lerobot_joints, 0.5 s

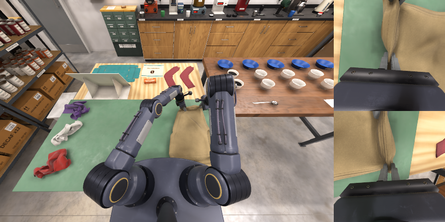R joints -10 65 -42 82 -118 -30 23, 614 -287 847, 35 10 -93, 93 9 36, 10. L joints -20 97 2 24 3 64 -64, 603 -156 818, -11 -39 -91, -99 -8 15, 9. Torso joints 589. Base. Head 0 55. Camera 46 -1 1592, 57 0 -82, 0 -100 0
{"right_j1.pos": -9.8, "right_j2.pos": 64.6, "right_j3.pos": -42.4, "right_j4.pos": 81.9, "right_j5.pos": -117.7, "right_j6.pos": -29.6, "right_j7.pos": 23.4, "right_grip.pos": 9, "left_j1.pos": -20.3, "left_j2.pos": 97.2, "left_j3.pos": 1.9, "left_j4.pos": 23.6, "left_j5.pos": 3.3, "left_j6.pos": 64.0, "left_j7.pos": -64.2, "left_grip.pos": 8, "t1.pos": 589.5, "forward.pos": 0.0, "left.pos": 0.0, "turn_left.pos": 0.0, "pan.pos": 0.0, "tilt.pos": 55.0}

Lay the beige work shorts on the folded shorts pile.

{"right_j1.pos": -10.6, "right_j2.pos": 63.2, "right_j3.pos": -42.8, "right_j4.pos": 83.5, "right_j5.pos": -117.9, "right_j6.pos": -29.6, "right_j7.pos": 23.2, "right_grip.pos": 5, "left_j1.pos": -21.2, "left_j2.pos": 92.0, "left_j3.pos": 1.4, "left_j4.pos": 33.0, "left_j5.pos": 2.7, "left_j6.pos": 57.9, "left_j7.pos": -63.8, "left_grip.pos": 4, "t1.pos": 589.3, "forward.pos": 0.0, "left.pos": 0.0, "turn_left.pos": 0.0, "pan.pos": 0.0, "tilt.pos": 55.0}
